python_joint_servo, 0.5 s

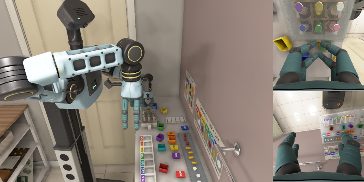R joints -2 122 23 118 -53 91 126, 364 -304 456, 0 0 -100, 0 100 0, 112, tips 19 -66 131, 19 66 131, -19 66 131, -19 -66 131. L joints -17 50 -3 112 46 -86 26, 339 370 60, 0 0 -100, -99 -13 0, 8, tips 18 12 131, 19 -12 131, -19 -6 130, -19 6 130. Torso joints 864. Base. Camera 471 -840 831, -15 87 -46, 99 14 -5
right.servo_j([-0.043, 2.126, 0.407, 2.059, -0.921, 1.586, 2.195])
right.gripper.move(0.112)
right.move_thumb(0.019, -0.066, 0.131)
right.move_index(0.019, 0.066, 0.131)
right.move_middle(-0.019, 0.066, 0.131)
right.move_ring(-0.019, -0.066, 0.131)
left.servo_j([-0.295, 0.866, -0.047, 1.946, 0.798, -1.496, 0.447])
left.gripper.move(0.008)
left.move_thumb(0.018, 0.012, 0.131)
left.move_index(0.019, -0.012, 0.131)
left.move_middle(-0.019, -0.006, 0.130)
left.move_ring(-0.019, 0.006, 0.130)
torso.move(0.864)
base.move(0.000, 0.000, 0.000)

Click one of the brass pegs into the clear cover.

left.servo_j([-0.288, 0.861, -0.057, 1.949, 0.791, -1.500, 0.455])
left.gripper.move(0.000)
left.move_thumb(0.018, 0.007, 0.129)
left.move_index(0.019, -0.003, 0.128)
left.move_middle(-0.019, 0.000, 0.127)
left.move_ring(-0.019, 0.000, 0.127)
